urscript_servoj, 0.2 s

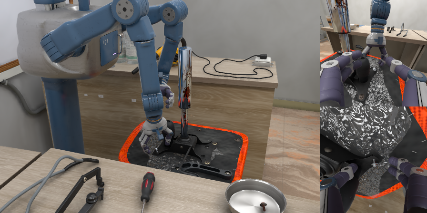R joints 123 -1 115 62 -19 80, 434 -155 676, -5 28 -96, -77 -62 -14, 66, tips 0 -44 146, 12 39 147, -12 39 147. L joints 109 -10 127 118 -94 -106, 399 -23 798, 31 -94 -14, -95 -31 0, 50, tips 0 34 145, 12 -33 147, -12 -33 147. Torso joints 610. Camera 831 -1193 1364, -31 85 -42, 94 34 -2
servoj([2.1402, -0.0198, 2.0097, 1.0898, -0.3348, 1.3917]) # right
rq_move(122) # right
set_thumb([0.000, -0.044, 0.146]) # right
set_index([0.012, 0.039, 0.147]) # right
set_middle([-0.012, 0.039, 0.147]) # right
servoj([1.9044, -0.1775, 2.2215, 2.0554, -1.6368, -1.8484]) # left
rq_move(154) # left
set_thumb([0.000, 0.034, 0.145]) # left
set_index([0.012, -0.033, 0.147]) # left
set_middle([-0.012, -0.033, 0.147]) # left
set_torso([0.610])

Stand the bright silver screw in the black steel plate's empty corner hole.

servoj([2.1665, -0.0832, 2.0579, 1.2535, -0.3230, 1.3835]) # right
rq_move(119) # right
set_thumb([0.000, -0.042, 0.146]) # right
set_index([0.012, 0.041, 0.147]) # right
set_middle([-0.012, 0.041, 0.147]) # right
